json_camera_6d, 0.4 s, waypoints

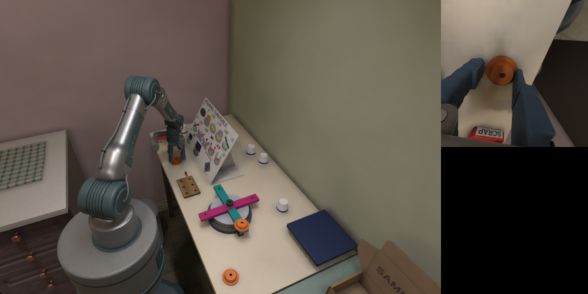R -268 70 1554, -14 82 55, -90 12 -41, 56. Base. Camera 1022, 0 -79 -61
{"arm": {"position": [-0.268, 0.070, 1.554], "rotation": [0.404, 0.560, -0.723, -0.903, 0.120, -0.412], "gripper": 0.056}, "base": [0.000, 0.000, 0.000]}

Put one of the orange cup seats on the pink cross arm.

{"arm": {"position": [-0.268, 0.070, 1.554], "rotation": [0.404, 0.559, -0.724, -0.903, 0.120, -0.412], "gripper": 0.037}, "base": [0.000, 0.000, 0.000]}
